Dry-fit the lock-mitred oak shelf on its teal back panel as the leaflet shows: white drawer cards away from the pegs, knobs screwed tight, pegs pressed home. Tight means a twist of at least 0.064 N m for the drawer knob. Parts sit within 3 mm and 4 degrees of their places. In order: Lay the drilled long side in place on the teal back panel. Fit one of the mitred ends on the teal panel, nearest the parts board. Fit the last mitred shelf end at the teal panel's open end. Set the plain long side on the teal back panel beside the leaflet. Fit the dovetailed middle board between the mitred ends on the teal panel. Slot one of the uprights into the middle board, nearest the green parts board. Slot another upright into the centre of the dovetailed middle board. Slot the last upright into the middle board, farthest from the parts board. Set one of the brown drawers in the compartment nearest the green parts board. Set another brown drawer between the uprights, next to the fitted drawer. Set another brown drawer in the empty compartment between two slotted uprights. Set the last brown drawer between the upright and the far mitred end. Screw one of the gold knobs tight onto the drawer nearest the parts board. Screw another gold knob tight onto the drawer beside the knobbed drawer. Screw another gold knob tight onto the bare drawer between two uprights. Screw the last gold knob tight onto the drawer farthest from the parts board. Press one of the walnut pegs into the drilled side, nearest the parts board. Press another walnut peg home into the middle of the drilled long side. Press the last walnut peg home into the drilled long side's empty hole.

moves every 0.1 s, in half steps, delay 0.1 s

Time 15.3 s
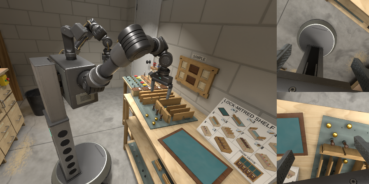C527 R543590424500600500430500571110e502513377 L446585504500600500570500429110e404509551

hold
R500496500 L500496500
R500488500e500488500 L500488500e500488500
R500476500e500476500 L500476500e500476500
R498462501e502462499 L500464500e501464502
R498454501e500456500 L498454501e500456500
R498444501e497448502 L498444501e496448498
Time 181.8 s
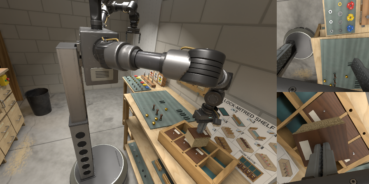C527 R596615374500600500403500478004e552521341 L489537581500600500600500508110e427467585

R533498394499462498500e482498476
R530502404499464498500e486508483
R526506416500468500500e494516492
R520518429500474500500e498522494
R512528456500484500500
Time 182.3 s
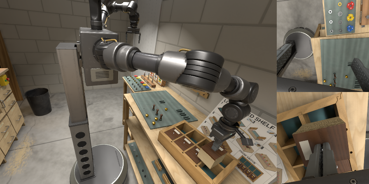C527 R603616350500600501414500450004e549522336 L489537581500600500600500508110e427468585

R506536479497492499500
R501524494
R500510500
hold
hold
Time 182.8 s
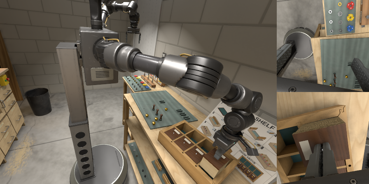C527 R605622346500600500416500445004e550526337 L489537581500600500600500508110e427467585

hold
R500502500
R499506503500498500500
R498508504
R498510504
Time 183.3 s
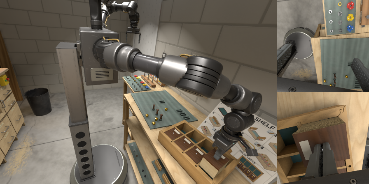C527 R605623346500600500417500444004e550526337 L489537581500600500600500508110e427467585

R498510501
R500510500
R500508500
hold
hold
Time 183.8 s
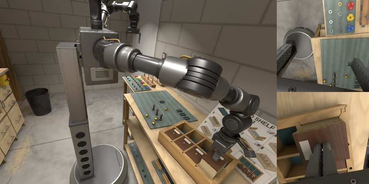C527 R604625346500600500417500444004e550528337 L489537581500600500600500508110e427467585

hold
R500516500
R500534500
R500548500
R500552500
R500548500502498499500
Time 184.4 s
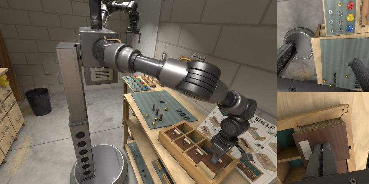C527 R605631346500600500417500444004e551531339 L489537581500600500600500508110e427467585

R501540502
R500530500
R498524501500500500500
hold
R500504500
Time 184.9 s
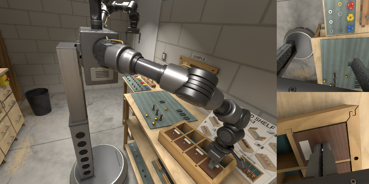C527 R605641346500600500417501444004e553537341 L489537581500600500600500508110e427467585

hold
hold
hold
R498500501500500500534
hold
hold
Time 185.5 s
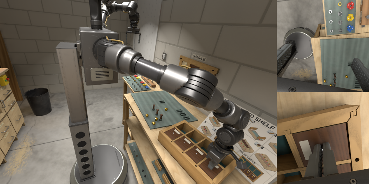C527 R605641346500600500417500444012e553537341 L489537581500600500600500508110e427467585

hold
hold
hold
R500488500
R501468502
R497454517500494500500
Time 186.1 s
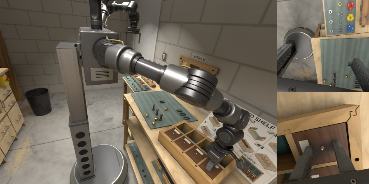C527 R605641346500600500417500444038e553537341 L489537581500600500600500508110e427467585

R490452543500486500500
R482462574500474500500
R481478599498468501500
R479494613498462501500
R477502621500460500500
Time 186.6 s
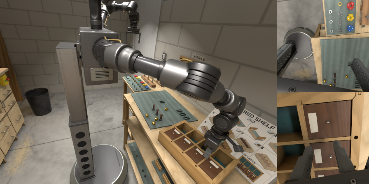C527 R602632359500600500427500432038e552531340 L488537581500600500600500508110e427467585

R475506622501460502500
R475506622501460502500e536496558
R474506623500460500500e539496566
R475506622500460500500e533498572
R475508622500460500500e531504576
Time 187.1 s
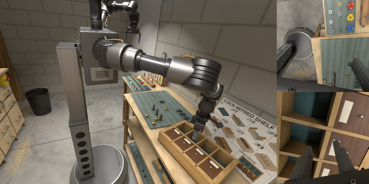C527 R596633388500600500454500411038e560530352 L489537581500600500600500508110e427467585

R476508624500458500500e532506584
R472508621501460502500e530504588
R475506622503460501500
R475506622502460499500
R474506623500458500500
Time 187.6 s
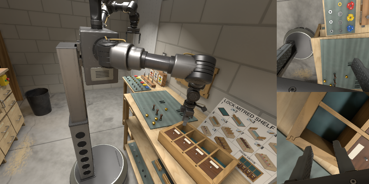C527 R590635418500600500486500401038e567531373 L489537581500600500600500508110e427467585

R475506622500460500500
R475506622500460500500
R475508622500460500500e499506614
R475508622500460500500e491504616
R477510621502460499500e485506615
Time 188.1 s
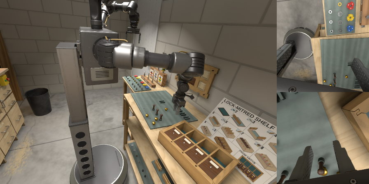C527 R583636448500600500521500402038e569533400 L489537581500600500600500508110e427467585

R475516618502460499500
R476526609500462500500
R480534600500468500500
R484544578500476500500
R490548547502484499500
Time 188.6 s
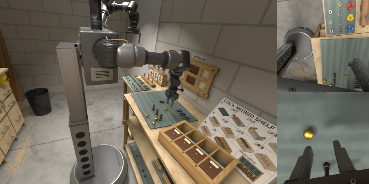C527 R578641476500600500551500414038e563537427 L489537582500600500600500508110e427467585

R496538522502492499500
hold
hold
hold
hold
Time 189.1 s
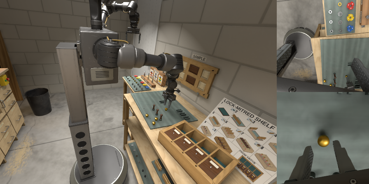C527 R576649483500600500557500418038e559543435 L489537581500600500600500508110e427467585

R500510500
R502522499
R502532499
R502536499
R499536498
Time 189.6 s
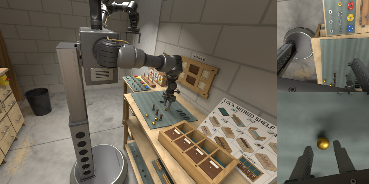C527 R576652483500600500557500418038e558546435 L489537582500600500600500508110e427467585

R499532498
R500520500
hold
hold
hold
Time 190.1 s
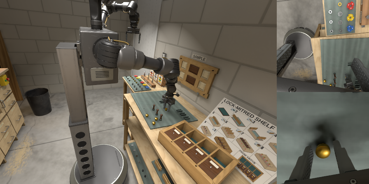C527 R577658483500600500557500418038e556551437 L489537582500600500600500508110e427467585

R499500498500500500484
hold
hold
hold
R500488500
R500470500500500500497
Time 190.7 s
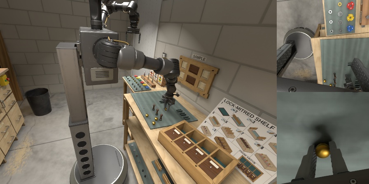C527 R577658482500600500557500418024e556551437 L489537581500600500600500508110e427467585

R501448497500498500500
R499436491
R498436475500492500500
R496448450500484500500
R495460424498474501500e531446427
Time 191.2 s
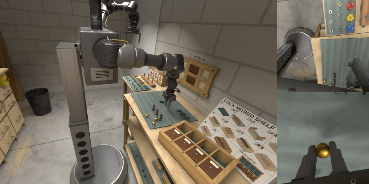C527 R576647481500600500559500419024e560542432 L489537582500600500600500508110e427467585

R495468405498468501500e531450417
R493476395501466502500
R491480386501464502500e526474387
R491480386500462500500e519484384
R492480383498460501500e511496380
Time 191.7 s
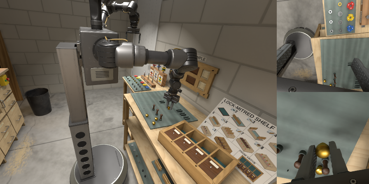C527 R575639458500600500577500437024e568531410 L489537582500600500600500508110e427467585

R492482383498460501500
R490482384500462500500e494492379
R491482386500462500500e490494380
R492482383500462500500
R493484387498462501500e475494387
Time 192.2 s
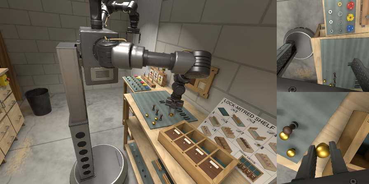C527 R573635430500600500594500466024e568529380 L489537582500600500600500508110e427467585

R490486391498464501500e469498391
R491492400498466501500e467504400
R492500409500468500500e464500413
R496512428500474500500e472506437
R497524452500484500500e478522459
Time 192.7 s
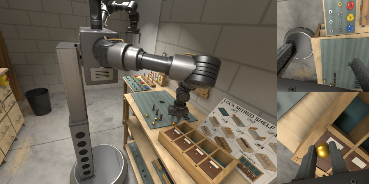C527 R572632406500600500600500493024e561529355 L489537581500600500600500508110e427467585

R498524472498492501500e486530476
R499514488e493520490
R501504497e499506498
Re501500502
hold
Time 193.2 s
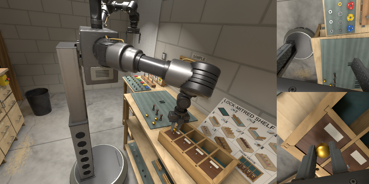C527 R571636397500600500600500503024e557533349 L489537581500600500600500508110e427467586

hold
R499500498500496500500
R499504498500484500500
R500506500500470500500
R498508501500462500500
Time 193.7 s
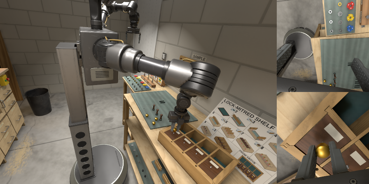C527 R571636397500600500600500507024e557533349 L489537581500600500600500508110e427467585

R498508501500460500500
R499510498500458500500
R500510500502458499500
R500510500502460499500
R500508500500462500500e503496505
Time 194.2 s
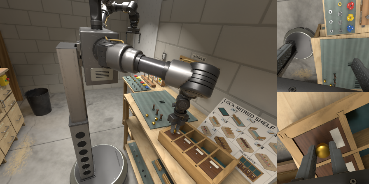C527 R571639397500600500592500540024e558534349 L489537581500600500600500508110e427467585

R500504500500474500500
hold
hold
hold
R500500500500546500500
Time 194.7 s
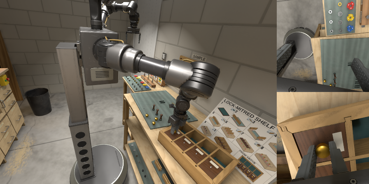C527 R571640397500600500583500556024e558533350 L489537581500600500600500508110e427467585

R500500500500592500500
R500500500500620500500
R500500500500622500500e498506497
R500500500500624500500
R500500500500624500500
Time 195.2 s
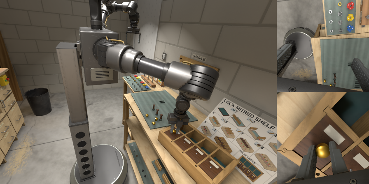C527 R571640397500600500600500490024e557535349 L489537581500600500600500508110e427467585

R500500500500624500500
R500500500500622500500
R500500500500624500500e497508495
R500502500500622500500
R500502500500622500500
